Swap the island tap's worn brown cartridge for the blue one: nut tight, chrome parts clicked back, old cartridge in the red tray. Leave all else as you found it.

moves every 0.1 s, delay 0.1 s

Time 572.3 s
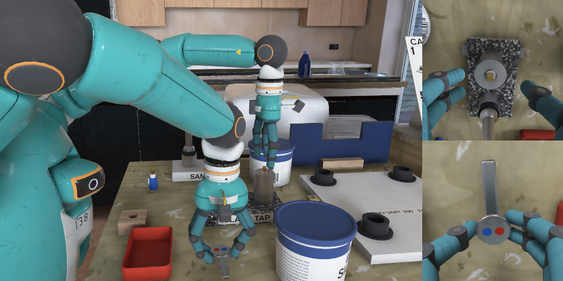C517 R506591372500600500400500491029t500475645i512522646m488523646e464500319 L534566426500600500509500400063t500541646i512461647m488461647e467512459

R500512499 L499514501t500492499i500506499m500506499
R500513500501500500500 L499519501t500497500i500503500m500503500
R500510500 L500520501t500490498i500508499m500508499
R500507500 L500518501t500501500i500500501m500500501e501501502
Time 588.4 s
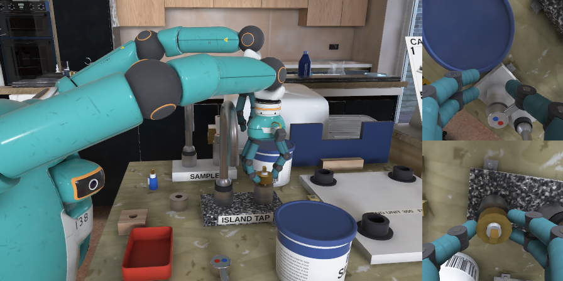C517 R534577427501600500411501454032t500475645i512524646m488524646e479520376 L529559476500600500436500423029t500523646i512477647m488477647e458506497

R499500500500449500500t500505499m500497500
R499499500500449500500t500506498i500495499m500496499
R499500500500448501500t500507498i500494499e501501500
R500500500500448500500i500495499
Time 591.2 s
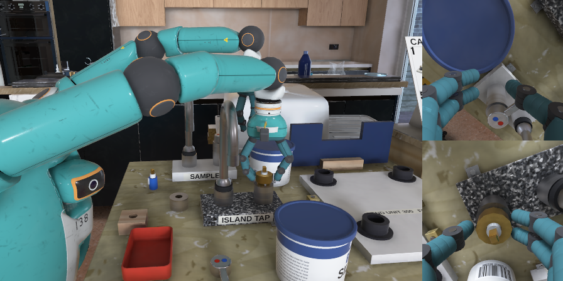C517 R534576427500600500407500537042t500470645i512529646m488529646e478518377 L529559476500600500436500423029t500523646i512477647m488477647e458506498

R500500500500545500500t500505500i500495500m500495500
R500500500500534499500e497494504
R500500500500514500500
R500500500500491500500t500506498i500496499m500495499
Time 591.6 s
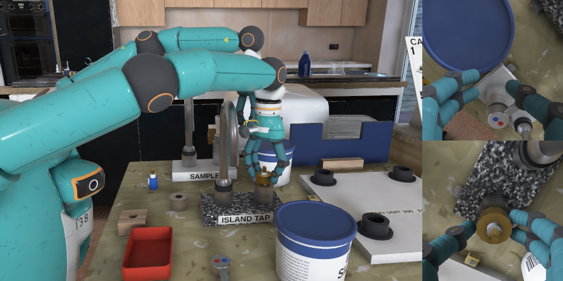C517 R534576426501600500443501582034t500474645i512526646m488526647e477517379 L529559476500600500436500423029t500523646i512477647m488477647e458506498

R500500500500471500500t500511497i500493498m500492498
R500500500500457500500t500510497m500494498
R500500500500451500500i500493498m500493498
R500499500500449500500t500508498i500493499
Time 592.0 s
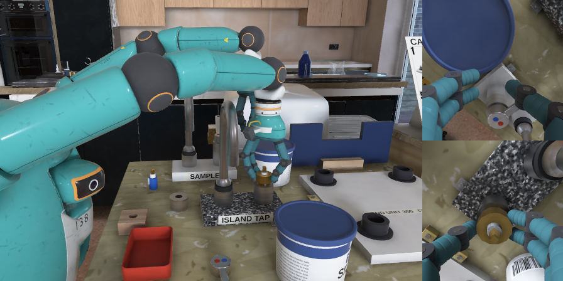C517 R534577426501600500417501555031t500476645i512525646m488525646e477517378 L529559476500600500436500423029t500523646i512477647m488477647e458506498

R500499500500448500500i500494499m500494499
R500500500500448500500t500507498
R500500500500448500500i500495499m500495499
R499500500500448500500t500506499i500496499
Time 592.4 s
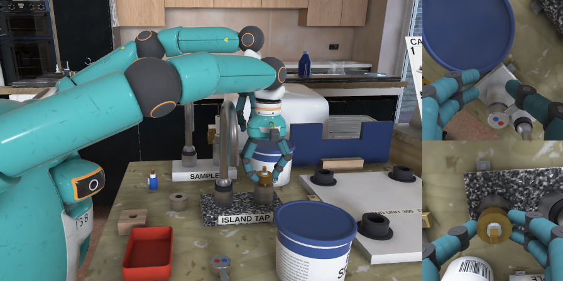C517 R534576427501600500404501472031t500476645i512524646m488524646e479520376 L529559476500600500436500423029t500523646i512477647m488477647e458506498

R499500500500449500500t500505499m500496499
R499500500500449500500t500505499i500497499
R500500500500448500500t500504499m500497500
R500500500500448500500i500498500m500498500e500502501
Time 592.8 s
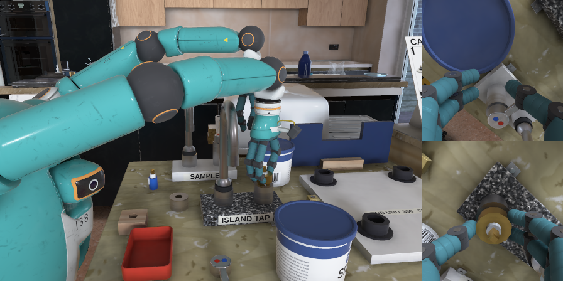C517 R534576427501600501443501418032t500475646i512524646m488524646e480521375 L529559476500600500436500423029t500523646i512477647m488477647e458506498

R499500500500448500500
R499500500500448500500t500503499i500499500
R500500500500455500500t500502500m500499500
R500500500500466500500t500499500i500500499m500500499
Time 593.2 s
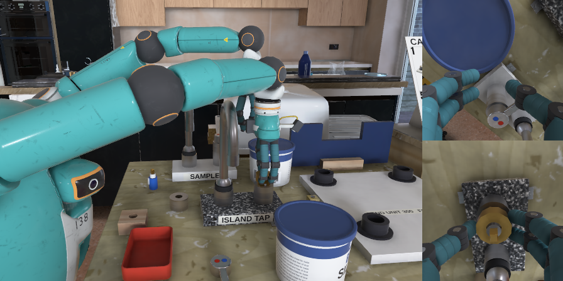C517 R534576427500600501526501403033t500475646i512525647m488525647e480523375 L529559476500600500436500423029t500523646i512477647m488477647e458506497

R500500500500479500500t500498500i500501500m500502500
R500500500500491500500t500497500i500503500m500503500
R500500500t500496500i500504500m500504500
Ri500503500
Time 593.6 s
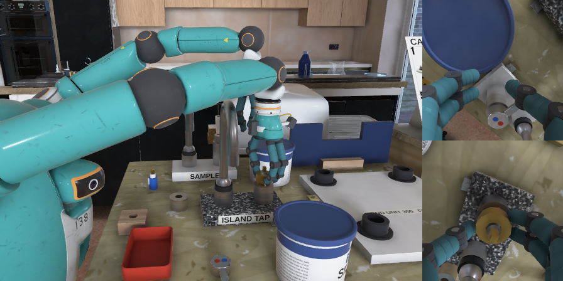C517 R534576427500600500550500413037t500472646i512527646m488527647e480523375 L529559476500600500436500423029t500523646i512477647m488477647e458506497

hold
R500500500500507500500i500501500
R500500500500517500500
R500500500500530500500
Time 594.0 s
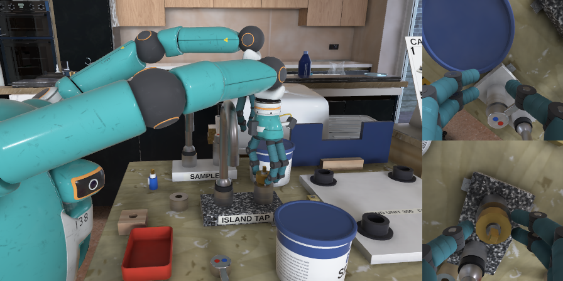C517 R534576427500600500543501410042t500470646i512529646m488529647e480523375 L529559476500600500436500423029t500523646i512477647m488477647e458506497

R500500500500543500500
R501500500500550500500
R501499500500551500500
R500500500500551500500e498493504
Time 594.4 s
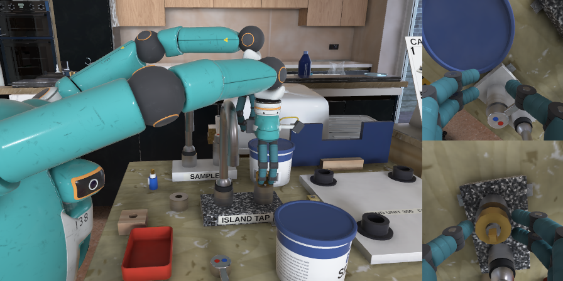C517 R534576427500600501480501402042t500469646i512529646m488529647e480522375 L529559476500600500436500423029t500523646i512477647m488477647e458506497

R500500500500552500500
R500500500500552500500
R501500500500552500500
R501500499500552500500
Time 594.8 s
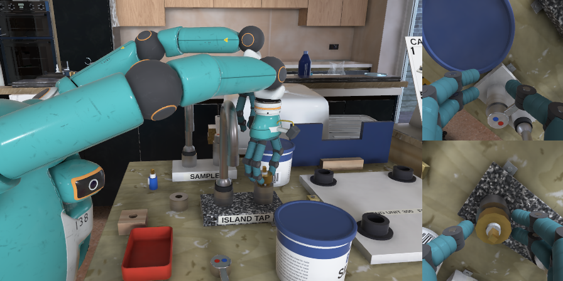C517 R534576427500600501423501436042t500469646i512529646m488529647e479520376 L529559476500600500436500423029t500523646i512477647m488477647e458506498

R500500499500552500500
R500499499499551500500
R500500500500551500500
R500500500500552500500
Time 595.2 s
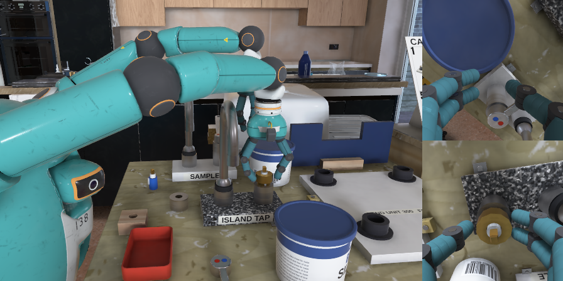C517 R534576427501600500402501518042t500469646i512529646m488529647e478518377 L529559476500600500436500423029t500523646i512477647m488477647e458506498

R500500499500552500500t500501500i500499500m500499500
R499500500500545500500t500505500i500495500m500495500
R499500500500534500500
R500500500500514500500t500502500i500499500m500499500
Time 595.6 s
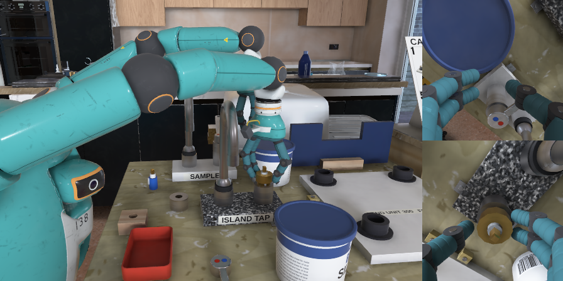C517 R534576426501600500433501574040t500471646i512528646m488528647e477517378 L529559476500600500436500423029t500523646i512477647m488477647e458506498

R500500500500491500500t500508498i500495499m500495499
R500500500500471500500t500512496i500492498m500491498
R501500500500457500500t500512496i500491498e501501500
R500500500500450500500i500491498m500491498
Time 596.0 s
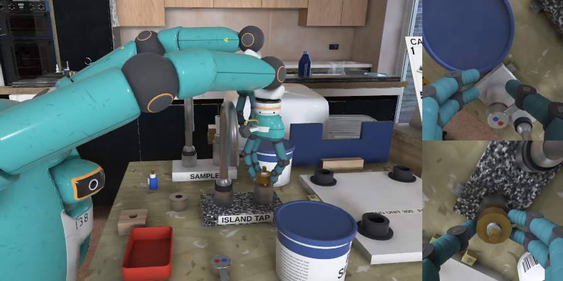C517 R534576426501600500428501569033t500475645i512525646m488525646e477517377 L529559476500600500436500423029t500523646i512477647m488477647e458506497

R500500501500449500500t500509497i500492498m500492498
R500500501500449500500t500509498m500493499
R500500500500448500500t500508498i500494499m500494499
R500500500500448500500
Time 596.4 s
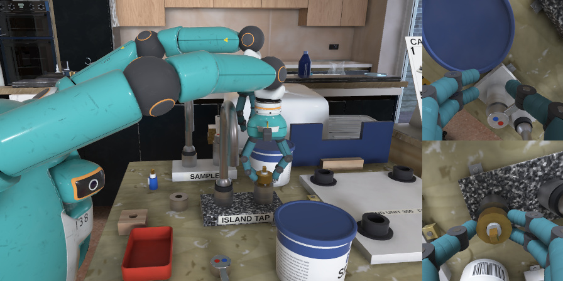C517 R534576427501600500400501491032t500475645i512525646m488524647e479519376 L529559476500600500436500423029t500523646i512477647m488477647e458506498

R500500500500448500500t500508498m500495499
R500500500500448500500t500507498i500495499
R499500500500448500500t500506499m500496499
R499500500500449500500i500496499
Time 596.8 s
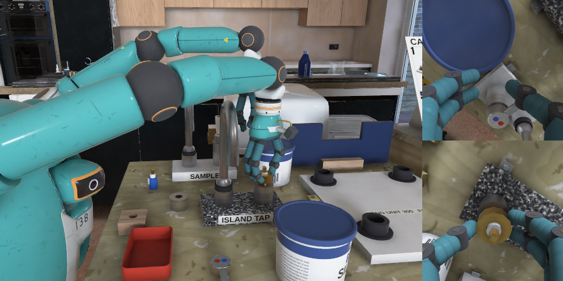C517 R534576427500600500436501423032t500475645i512525646m488524647e480521375 L529559476500600500436500423029t500523646i512477647m488477647e458506498

R500500500500449500500t500506499m500497499
R500500500500448500500t500505498i500497499
R499500500500448500500m500498499e500501500
R499500500500455500500t500502500i500499500m500499500
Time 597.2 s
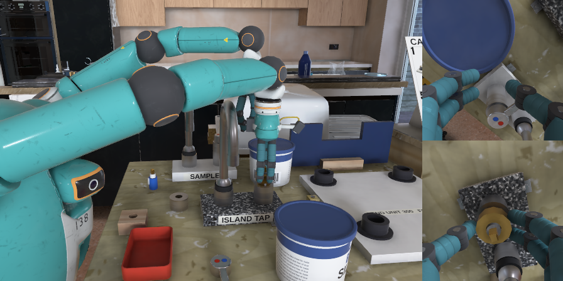C517 R534576427500600500508500400033t500474645i512525646m488524646e480522375 L529559476500600500436500423029t500523646i512477647m488477647e458506497

R499500500500465500500t500500501i500500501m500500501
R500500500500479501500t500498500i500501500m500501500
R500500500500491500500t500497500i500502500m500503500
Rt500496500i500504500m500505500
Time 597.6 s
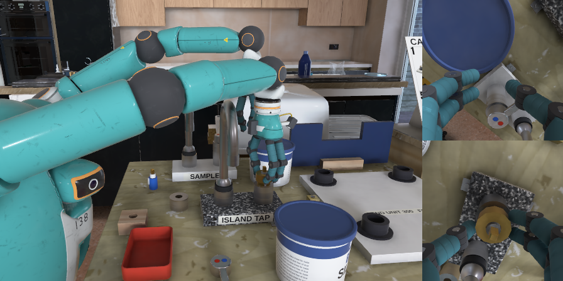C517 R534576427499600500549500413036t500473646i512526647m488525647e480523375 L529559476500600500436500423029t500523646i512477647m488477647e458506497

Rt500497500m500504500
Ri500502500
R500500500500507500500
R501500500500518500500
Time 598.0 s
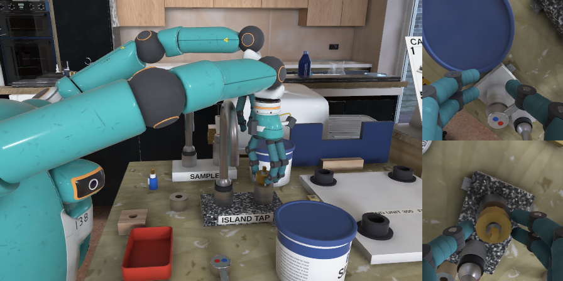C517 R533576427500600500549500413043t500469646i512529647m488529647e480523375 L529559476500600500436500423029t500523646i512477647m488477647e458506497

R501500500500531500500
R501500500500543500500
R500500500500549500500
R500500500500551500500
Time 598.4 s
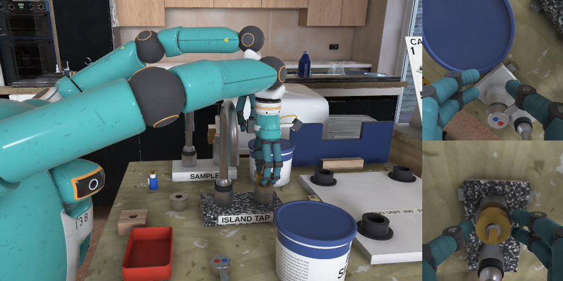C517 R534576427500600500499500400043t500469646i512529647m488530647e480522375 L529559476500600500436500423029t500523646i512477647m488477647e458506497

R501500500500552500500
R501500500500552500500e497494502
R500500500500552500500
R500500500500552500500
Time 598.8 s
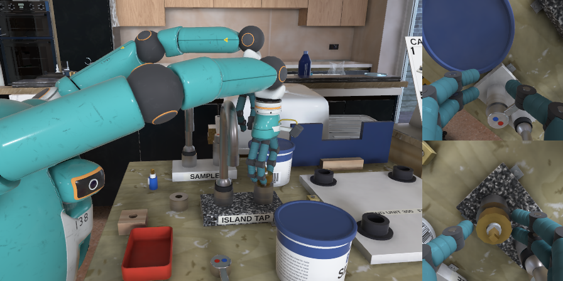C517 R534576427500600501429501429043t500469646i512529647m488530647e479520376 L529559476500600500436500423029t500523646i512477647m488477647e458507498

R500499499500551500500
R500500499499551500500
R500500499500552500500
R500500500500552500500
